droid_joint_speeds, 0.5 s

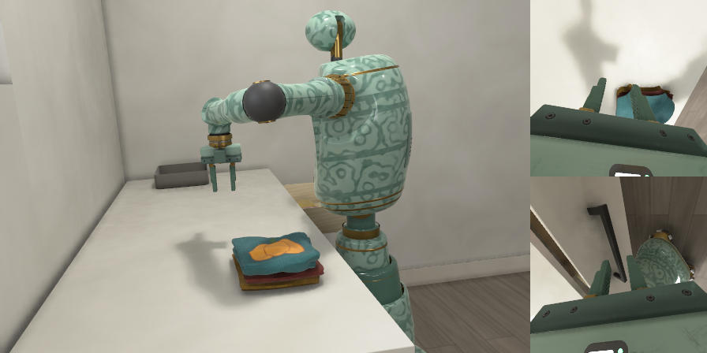R joints 12 73 -132 61 42 99 65, 33 -548 727, 58 44 -69, -65 -26 -71, 27. L joints 107 73 -107 128 -123 99 -52, 368 316 980, 0 0 -100, -97 -23 0, 41. Torso joints 335. Base. Camera -66 1510 1282, 25 -94 -22, -97 -24 -6

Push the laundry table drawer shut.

[-0.07, -0.01, 0.28, 0.03, -0.01, -0.25, 0.12, 0.75, 0.00, 0.00, 0.00, 0.00, 0.00, 0.00, 0.00, 0.63, 0.001, 0.000, 0.000, 0.000]
